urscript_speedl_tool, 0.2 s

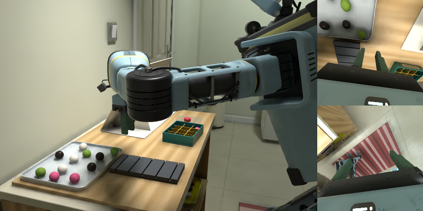R 471 208 1482, 1 100 0, 63 -1 78, 110. L -92 324 876, 0 100 0, 40 -1 92, 32. Base. Camera 423, 1 27 96, 100 -2 0

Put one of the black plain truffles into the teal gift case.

speedl(in_tool([0.000, 0.000, 0.000, 0.00, 0.00, 0.00]), a=5) # right
rq_move(0) # right
speedl(in_tool([0.113, -0.199, 0.003, 0.00, 0.00, 0.00]), a=5) # left
rq_move(182) # left
set_base([0.000, 0.000, 0.00])
